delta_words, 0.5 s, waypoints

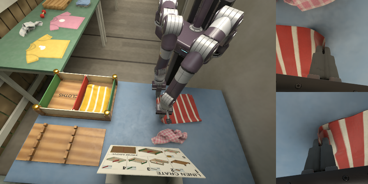R 201 806 513, 9 97 -24, 99 -11 -5, 5. L 203 779 336, 5 100 0, -100 5 6, 3. Base. Camera 1644, 5 83 55, 100 -6 0

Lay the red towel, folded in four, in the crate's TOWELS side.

R right 8 up 192 away 1 tipaway 14 cw 1 tipleft 6 close 5 L left 2 up 175 away 3 cw 1 tipleft 3 close 3 B500500500
